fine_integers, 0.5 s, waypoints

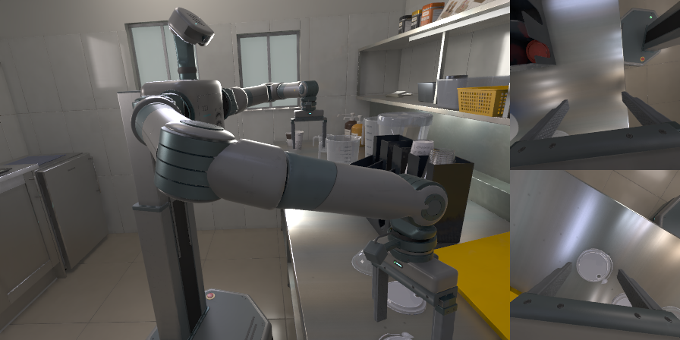R 672 -457 49, 4 -7 -100, -57 82 -8, 110. L 417 420 197, 0 0 -100, -97 -24 0, 128. Base. Camera 543 -890 494, -28 91 -30, 96 27 -6
67186,-45719,4930,-9372,29776,-1164,11000,41689,42011,19723,-24754,19307,52,12785,0,0,0

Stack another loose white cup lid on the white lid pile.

67219,-45721,1759,-9330,29767,-1171,11000,41693,42013,19725,-24755,19305,54,12785,1,-5,2
